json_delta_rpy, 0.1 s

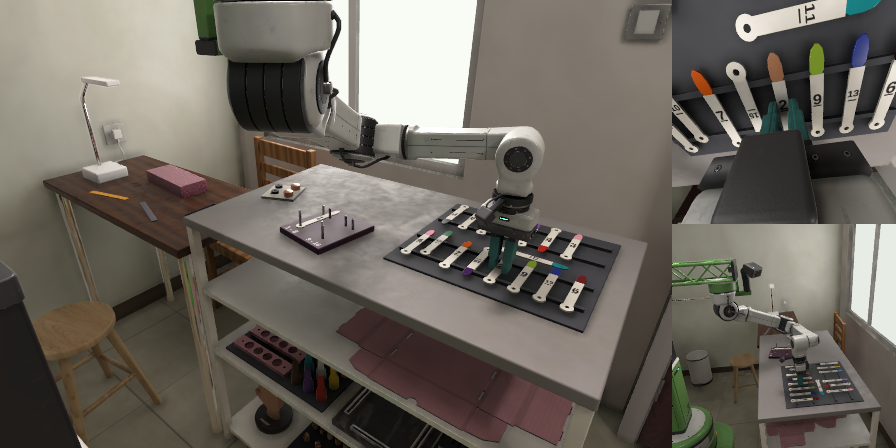R 688 -217 876, 0 0 -100, -2 -100 0, 15. Base. Camera -81 -412 1321, 71 56 -44, 61 -79 -1

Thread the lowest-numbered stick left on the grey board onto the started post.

{"arm": {"position": {"x": 0.3, "y": 1.4, "z": 8.3}, "grip": 0.10}}
